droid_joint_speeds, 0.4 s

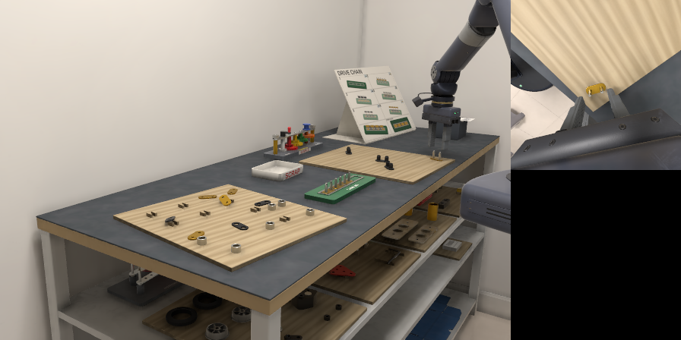R joints 29 52 75 0 53 -112, 517 -251 59, 1 0 -100, 99 -12 1, 44. Torso joints 501. Base. Camera -447 1120 381, 79 -55 -25, -57 -82 1

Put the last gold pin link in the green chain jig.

[0.00, 0.06, 0.01, 0.00, -0.07, 0.00, 0.60, 0.000, 0.000, 0.000, 0.000]
